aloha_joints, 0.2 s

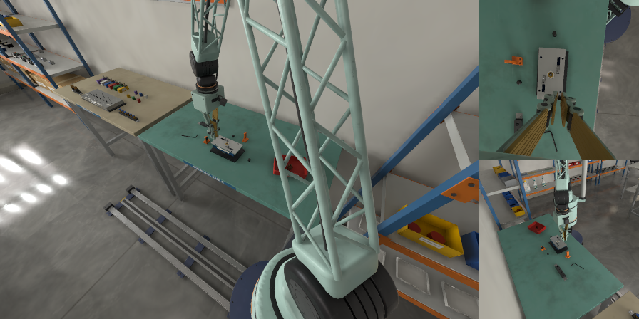R joints -5 33 109 0 37 -28, 746 63 121, 1 0 -100, -56 83 -1, 9. Torso joints 78. Base. Head -21 48. Camera 53 182 686, 63 -24 -74, -35 -94 0
[-0.089, 0.579, 1.909, -0.005, 0.640, -0.496, 0.05, 0.078, 0.000, 0.000, 0.000, -0.359, 0.834]

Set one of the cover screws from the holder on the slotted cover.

[-0.087, 0.598, 1.901, -0.002, 0.646, -0.500, 0.04, 0.078, 0.000, 0.000, 0.000, -0.359, 0.834]
